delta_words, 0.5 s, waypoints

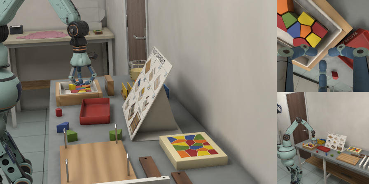R -271 499 2007, 1 100 -1, 31 -1 -95, 27, tips 0 -22 133, 19 11 132, -19 11 132. Base. Camera 586, -1 26 97, 100 3 0

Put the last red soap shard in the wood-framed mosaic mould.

R left 54 down 1 near 118 ccw 32 tipleft 1 open 2t500499500i501501501m500500501 B500500500
